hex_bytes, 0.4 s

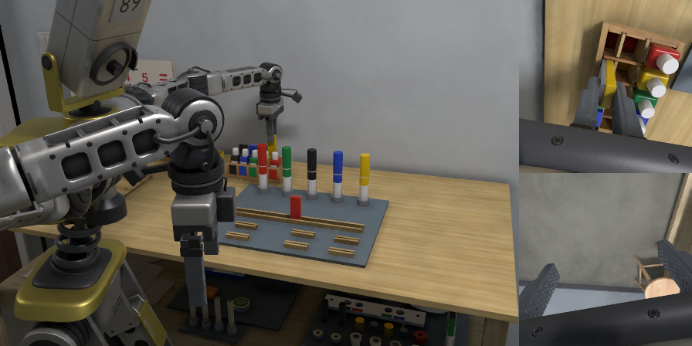R -86 397 629, 0 100 0, 6 0 100, 110. L 19 584 1698, 0 100 1, -37 1 -93, 15. Base. Camera 1524, -1 38 92, 100 4 0

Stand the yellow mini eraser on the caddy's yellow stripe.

8008008008008008000007FB803930814812800EB1800800800
